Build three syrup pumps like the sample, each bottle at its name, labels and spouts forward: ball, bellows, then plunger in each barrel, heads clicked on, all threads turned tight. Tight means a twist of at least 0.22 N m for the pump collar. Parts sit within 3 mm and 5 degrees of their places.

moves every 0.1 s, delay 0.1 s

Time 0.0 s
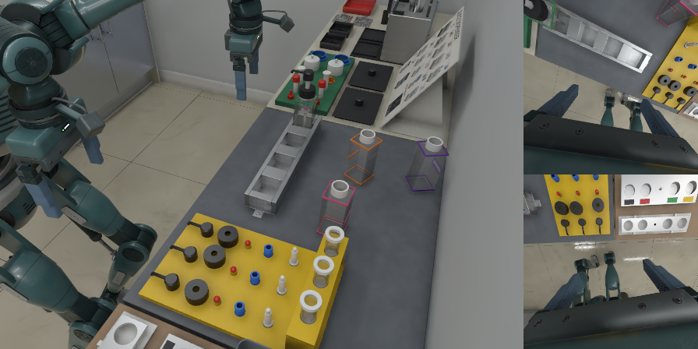C543 R432609361500600500480500402110e382565305 L496619453499600500479499402110e446573508

hold
R500498500 L500498500
R500492500e500492500 L500492500e500492500
R500484500e500483500 L500484500e500483500
R500478500e500478500 L500478500e500478500
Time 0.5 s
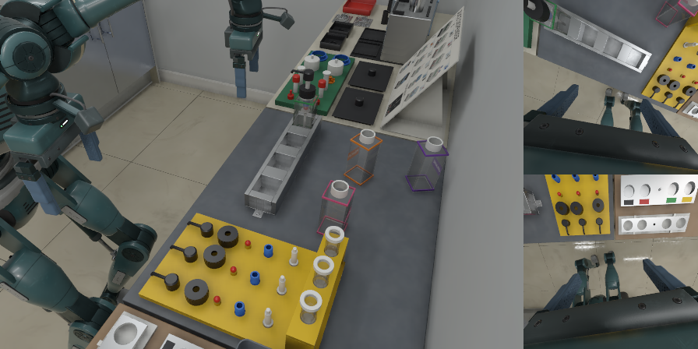C543 R432606361500600500480500402110e382564305 L496616453499600500479499402110e446572508

R500474500e500477501 L500474500e500477499
R500475500e500478501 L500475500e500478499
R500479500e500480500 L500479500e500480500
R500480500e500480500 L500480500e500480500
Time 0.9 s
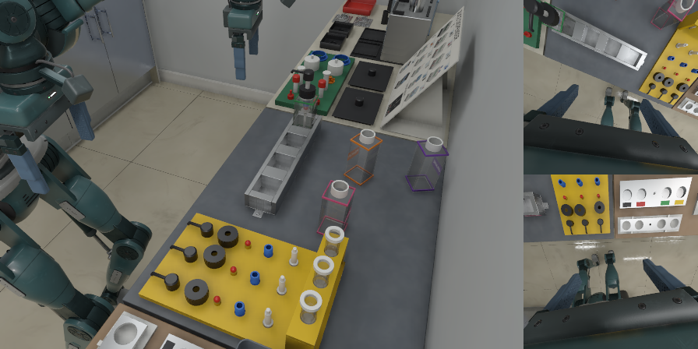C543 R432595361500600500480500402110e382554306 L496605453499600500479499402110e446562508

R500480500e500480500 L500480500e500479500
R500480500e500480500 L500480500e500480500
R500482500e500481500 L500481500e500481500
R500483500e500482500 L500483500e500482500
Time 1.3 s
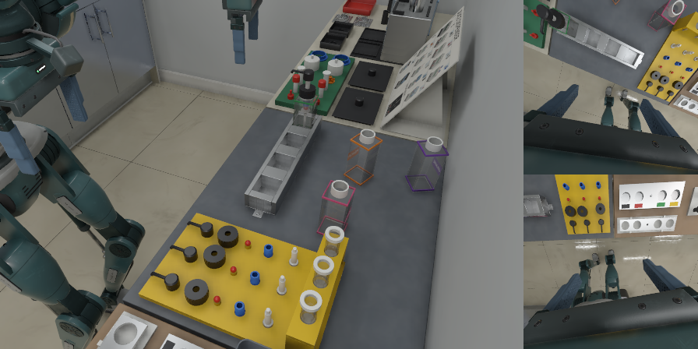C543 R432586361500600500480500402110e382545306 L496596453499600500479499402110e446553508

R500486500e500483499 L500486500e500483501
R500493500e500489499 L500493500e501489501
hold
hold
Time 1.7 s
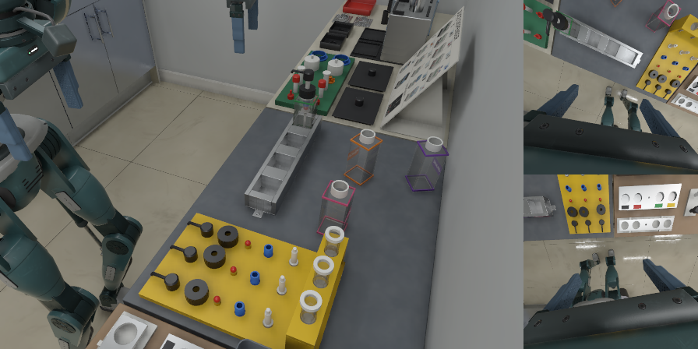C543 R432582361500600500480500402110e382538305 L496591453499600500479499402110e446546508

hold
hold
hold
B502502499
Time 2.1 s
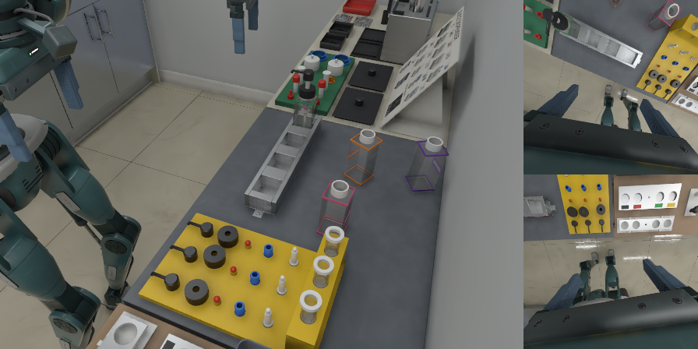C543 R432582361500600500480500402110e382538305 L496591453499600500479499402110e446546508

B507507496
B514512493
B520517491
B526522489
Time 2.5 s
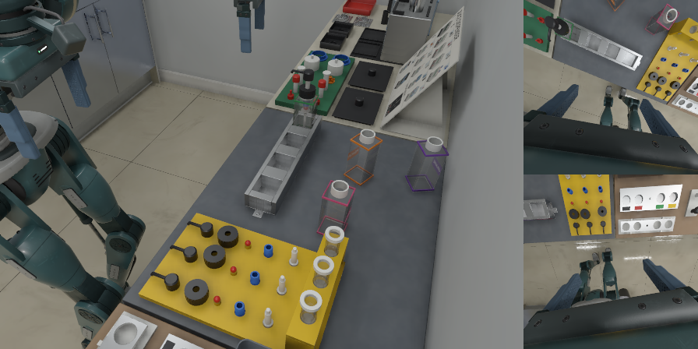C543 R436581363501600500478500402110e384538307 L501591453499600500477500403110e450546509

B531526486
B534529484
B536532482
B539533481
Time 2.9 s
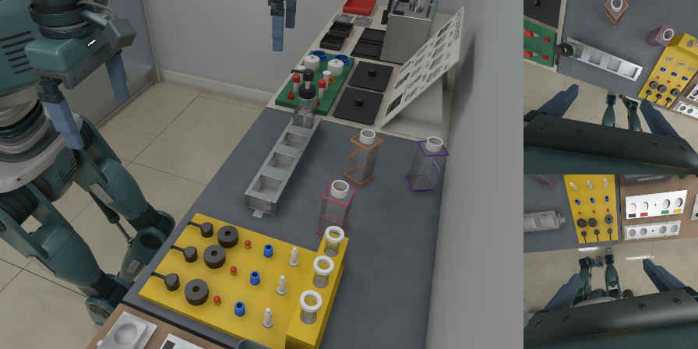C543 R449582367500600500474500403110e394538314 L519591455499600500473500404110e469546513

B540534481
B541535481
B540534482
B538532482
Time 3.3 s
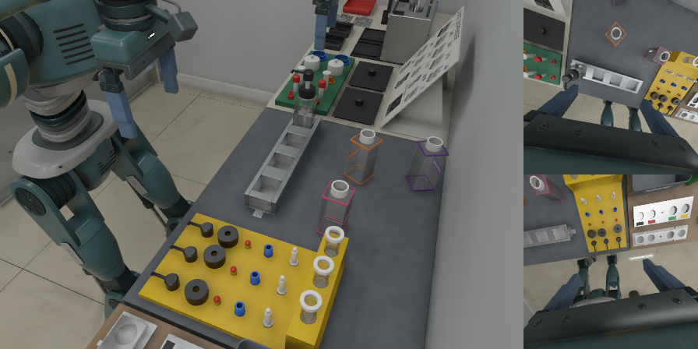C543 R467582373500600500468500405110e408538323 L541591456499600500467499405110e494546517

B534529483
B531527485
B527523488
B522519490
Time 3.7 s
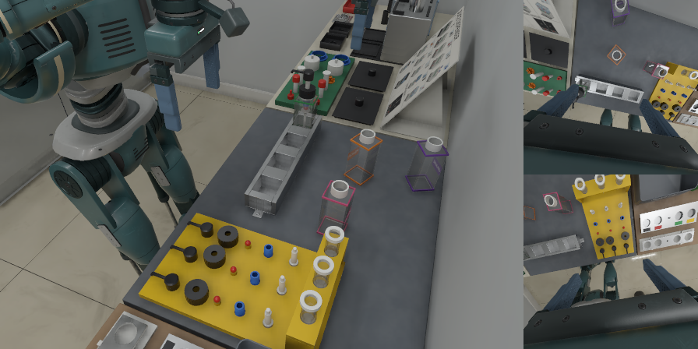C543 R481582377500600500464500407110e421538329 L560591456499600500463499407110e517546519

B516514492
B510509495
hold
hold
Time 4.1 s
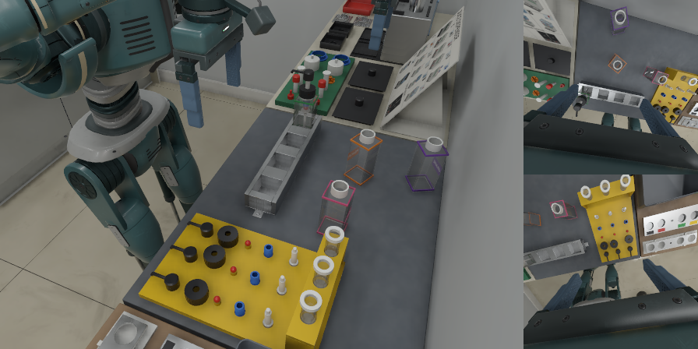C543 R487582378500600500462500408110e427538333 L568592456499600500461499408110e528546520

hold
hold
hold
L501515498500497500460
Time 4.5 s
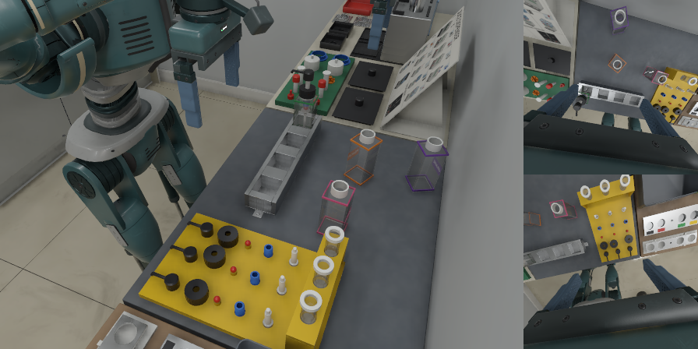C543 R487582378500600500462500408110e427538332 L567591456499600500461499408110e528546520

L502532495500493500460
L503547493500489500460
L504556492500487500461
L504560492500487500500
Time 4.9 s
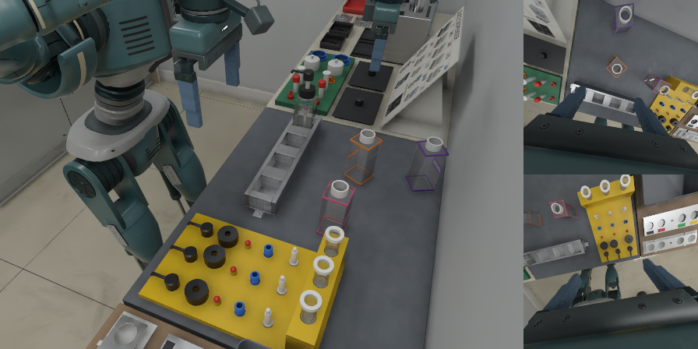C543 R487582378500600500462500408110e427538333 L568607454499600500473500404081e530551519

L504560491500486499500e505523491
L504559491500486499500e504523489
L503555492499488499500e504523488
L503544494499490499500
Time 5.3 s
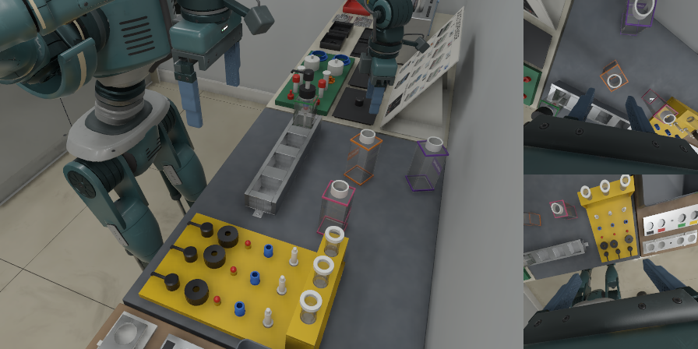C543 R487582378500600500462500408110e427538333 L569634450499600500493500400056e532562514

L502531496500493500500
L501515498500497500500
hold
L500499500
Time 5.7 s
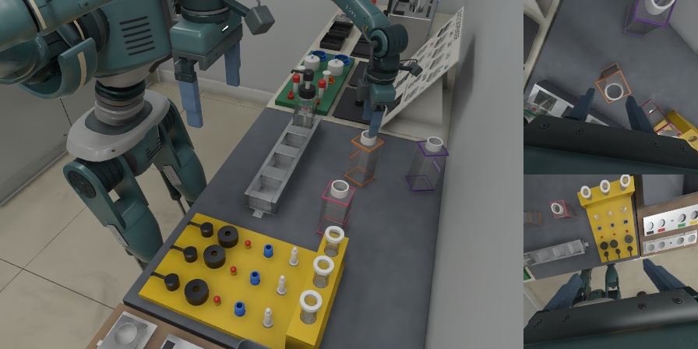C543 R487582378500600500462500408110e427538333 L570645448500600500502500400056e533569510

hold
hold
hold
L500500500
